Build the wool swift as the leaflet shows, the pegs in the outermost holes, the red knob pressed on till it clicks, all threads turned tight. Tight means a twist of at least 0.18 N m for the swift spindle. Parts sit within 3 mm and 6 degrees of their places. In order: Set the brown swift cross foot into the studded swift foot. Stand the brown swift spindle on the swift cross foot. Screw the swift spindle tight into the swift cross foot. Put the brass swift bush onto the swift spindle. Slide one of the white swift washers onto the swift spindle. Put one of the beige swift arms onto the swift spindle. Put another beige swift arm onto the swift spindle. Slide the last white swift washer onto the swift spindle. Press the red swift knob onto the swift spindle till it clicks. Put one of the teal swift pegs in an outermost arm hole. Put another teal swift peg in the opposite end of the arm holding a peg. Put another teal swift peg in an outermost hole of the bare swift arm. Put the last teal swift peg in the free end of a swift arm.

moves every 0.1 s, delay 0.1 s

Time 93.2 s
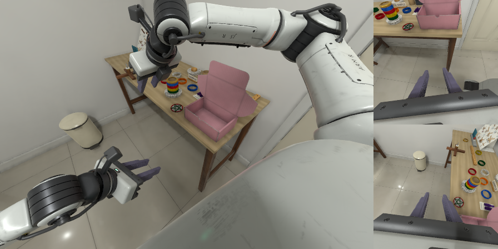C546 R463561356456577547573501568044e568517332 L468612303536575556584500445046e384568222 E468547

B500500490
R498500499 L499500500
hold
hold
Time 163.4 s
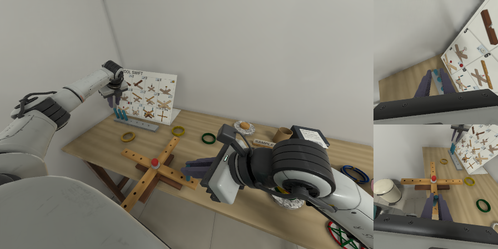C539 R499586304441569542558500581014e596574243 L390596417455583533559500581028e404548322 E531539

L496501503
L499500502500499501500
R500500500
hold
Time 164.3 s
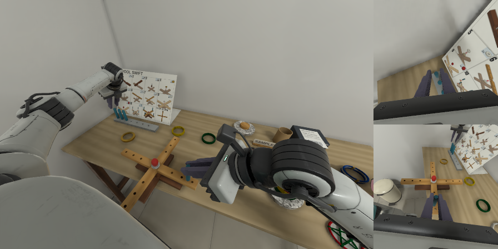C539 R499586304441569542558500581014e596574243 L388599418455583532558500581028e405550323 E531539

L497517503
L496514502
L497511502
L499507502
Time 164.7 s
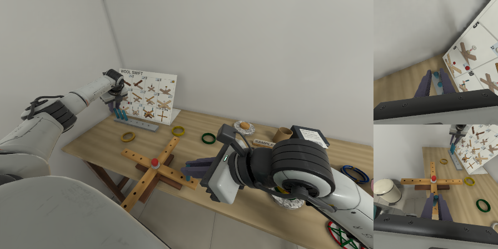C539 R499586304441569542558500581014e596574243 L387606419455583532558500581028e406551323 E531539

L500504501
hold
hold
L500500500501500500472
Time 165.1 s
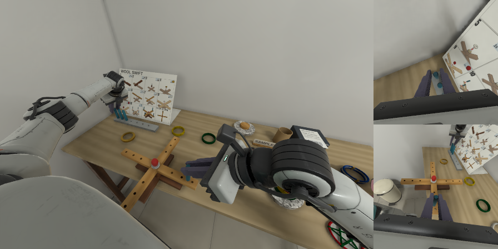C539 R499586304441569542558500581014e596574243 L387607420455583532558500581028e406552323 E531539

hold
L500500500500500500500
hold
hold
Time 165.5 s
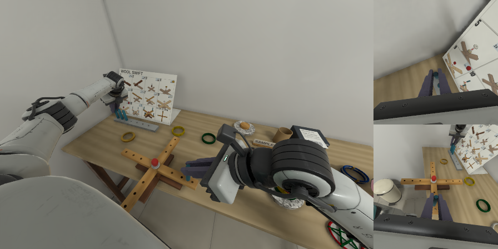C539 R499586304441569542558500581014e596574243 L387607420455583533558499581014e406552323 E531539

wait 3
L500496500
L500490500
L500483500
L500477500
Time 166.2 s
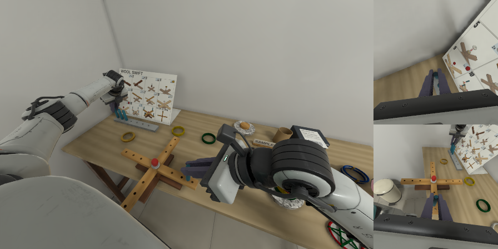C539 R499586304441569542558500581014e596574243 L387604419455583533558500581014e406550323 E531539

L500470499500501500500
L501462497500502500500
L504457493500505500500
L509455488500508500500
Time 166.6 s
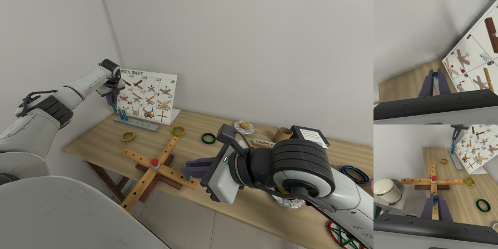C539 R499586304441569542558500581014e596574243 L387589419456583534560499580014e403546322 E531539

L513457482500513500500
L517462476499517500500
L521469470499521500500
L524477466499525500500
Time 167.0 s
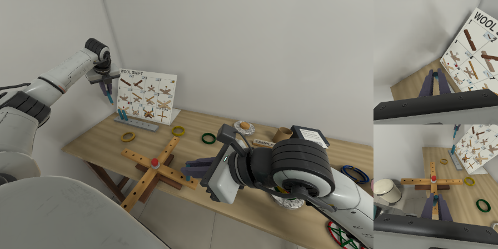C539 R499586304441569542558500581014e596574243 L394571410464583543576500565014e391541313 E531539

L527484463499528500500
L529490460499529499500
L531497458499529499500
L531502457499530499500
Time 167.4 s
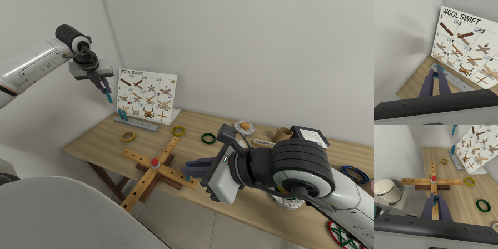C539 R499586304441569542558500581014e596574243 L405565393483582554596501528014e377534294 E531539

L531505457499530499500e482488455
L531507457499530499500e486495458
L531511457499529499500
L530513457499529499500
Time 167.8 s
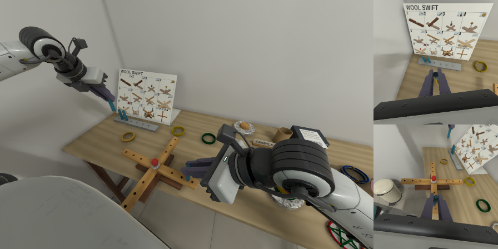C539 R499586304441569542558500581014e596574243 L418567374508583556599501484014e370530275 E531539

L530515457499529499500
L529517457499529499500
L528519458499528499500e497509474
L527521459499526499500e498512479
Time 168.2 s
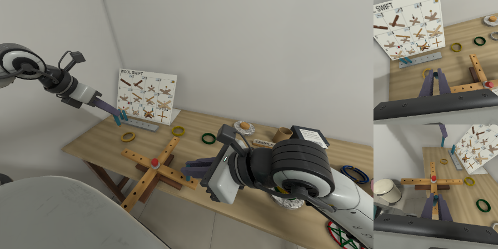C539 R499586304441569542558500581014e596574243 L431574355530583547583501445014e368532261 E531539

L524522464499523500500
L519522469499520500500
L513518479500514500500
L507512488500507500500
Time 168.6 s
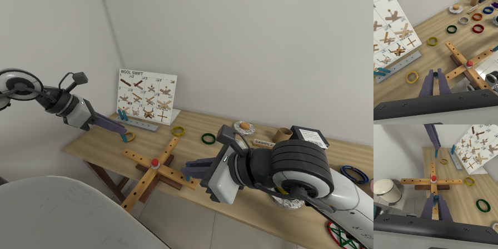C539 R499586304441569542558500581014e596575243 L440584340544583534561500421014e368535255 E531539

L503507495499503500500
L501504498499502500500
hold
hold
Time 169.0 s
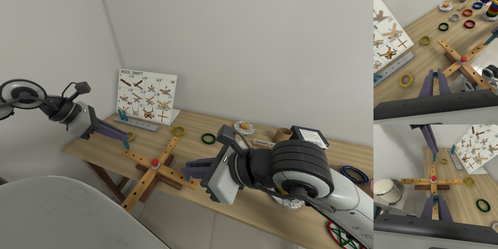C539 R499586304441569542558500581014e596575243 L441586338546583531557500418014e368535255 E531539

hold
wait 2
R503501501 L497501500
R507502501499499500500 L493502500
R509502501 L492502500500500499500
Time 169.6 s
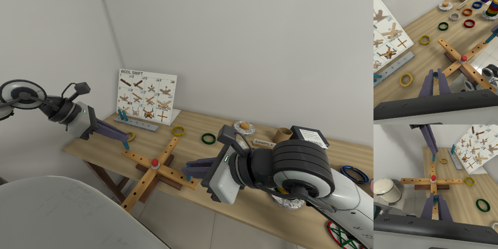C539 R500586304441569542558500582014e597575242 L440587338546583531557500418014e368535254 E531539

R508503501 L492502499
R504503501 L495503500
R501504500 L498505500
R500507500 L500507500
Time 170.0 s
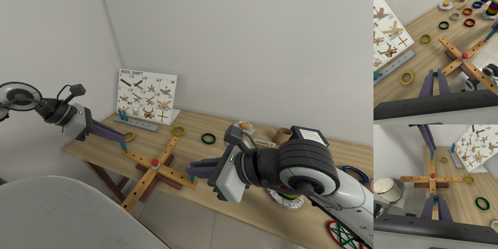C539 R503588305441570541558501582014e598575240 L438588338547583531557499418014e368535252 E531539

R500510500 L500509500
R500511500 L500510500
R500511500 L500511500
R500512500499501499500 L500512500500500501500
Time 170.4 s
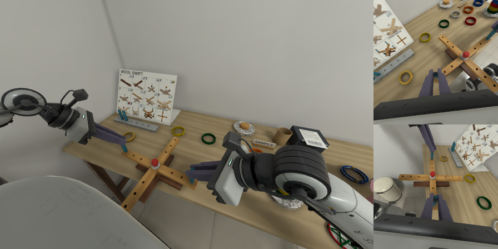C538 R503592305441569541558500582014e598577239 L438592338547583532557500418014e368535252 E531539

R500512500499501498500 L500513500499500502500e499502502
R500511500498500497500 L500512500
R500513501 L500513500
hold
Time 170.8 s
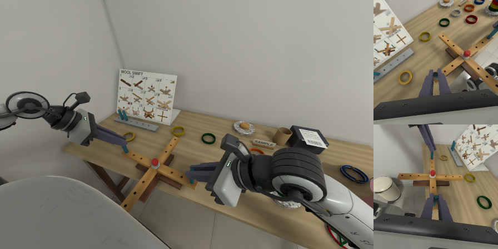C538 R502592305442570542558500581014e598577240 L438593339546583533557501418014e368535253 E531539

R501514501
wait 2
R501508501498500499500 L500507500498500501500
R501503501499500500516 L500503500498500500516
R501501500 L500502499499500500500
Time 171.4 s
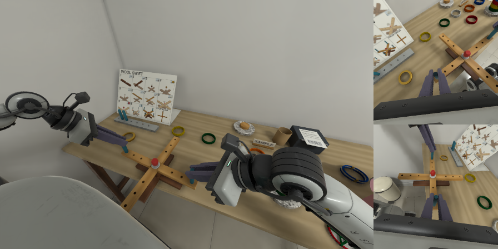C538 R502592305441569542558500582014e598577239 L438592338546583532557500418014e368535252 E531539

hold
hold
hold
hold
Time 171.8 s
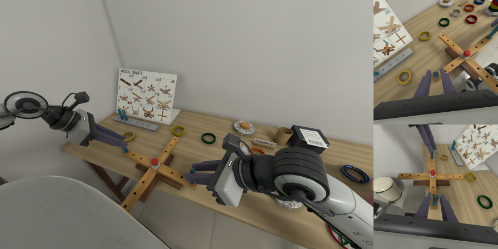C539 R503592305441570541558500582030e598577239 L438593338546583532557500418030e368535252 E531539

L499499500
R502497499 L498497499
R505494497 L496493498
R508491494 L494489496
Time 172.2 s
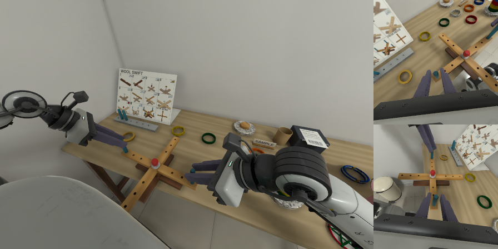C539 R504590304442570541558500582030e599576238 L437591337546583532557500418030e368535251 E531539

R510488492 L492486495
R512486491 L490481493
R513485492 L487479494500499500497
R509490494 L485481508500490500500e500499494
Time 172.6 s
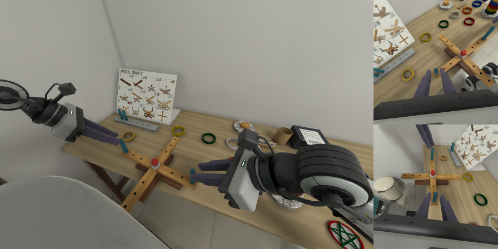C539 R509585300442570541558500581030e603573236 L433583335546583532558500418030e369535246 E531539

R504495497 L483486525501479499500
L483494537501473499500
R501500500 L483501542501469499500
L484504544502468499500e499487526
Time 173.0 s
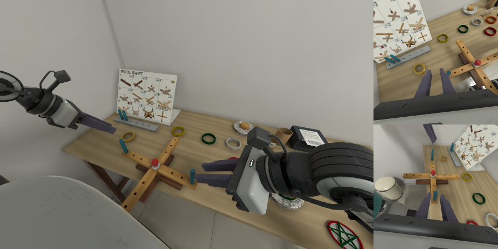C539 R510584299442570541558500582030e604573235 L425580349532582548584499446027e369530251 E531539

L484507544502468500500e500490535
L484509545502468500500e501494542
L485510544503468500500e504500548
L485510543503468501500e507507553
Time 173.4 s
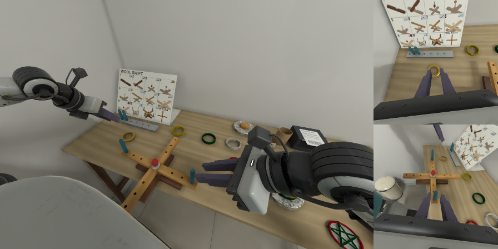C539 R510583300442570541558500582030e604573235 L418584368506581559600499491027e369528268 E531539

L485511543502468501500
L485512542502468501500
L485512541502469501500
L485512540502469501500
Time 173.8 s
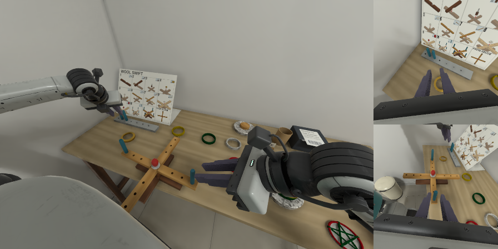C539 R510584300442570541558500582030e604573235 L412589387478579556593500537027e376534293 E531539

L485512539502469502500
L486512537502470502500
L487511535502471502500
L489509532501473502500
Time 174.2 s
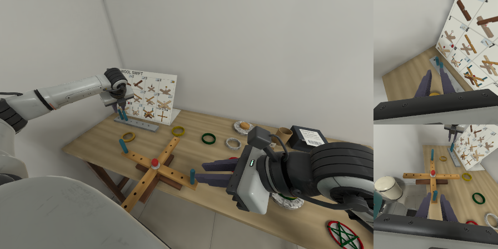C539 R510584300442570541558500582030e604573235 L406594403454578542567500574027e393545314 E531539

L491507527501477502500
L493505519501484502500
L496502512501490501500
L498500506501495501500
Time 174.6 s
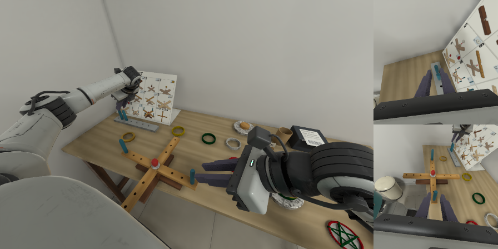C539 R510584300442570541558500582030e604573235 L403596412443577528545500589027e408549325 E531539

L499501503501498501500
hold
L499500500500500500500
hold
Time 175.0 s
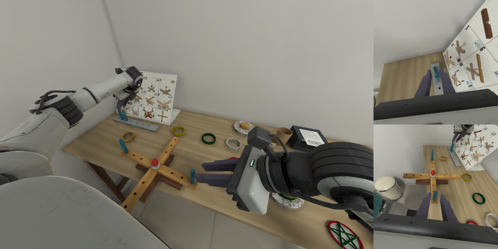C539 R510584300442570541558500582030e604573235 L403596412442577528543500590027e410549326 E531539

hold
hold
L496506502
L490513504
L486519506
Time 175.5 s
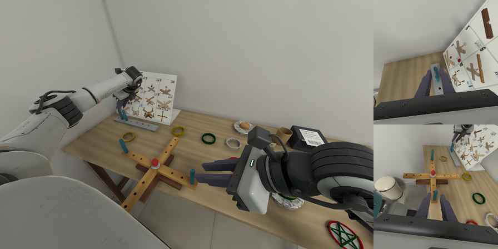C539 R510584300441570541558500582030e604573235 L401598413442577528543500590027e410549326 E531539

L484521507
L487517506
L492511503
L496506502500500500500
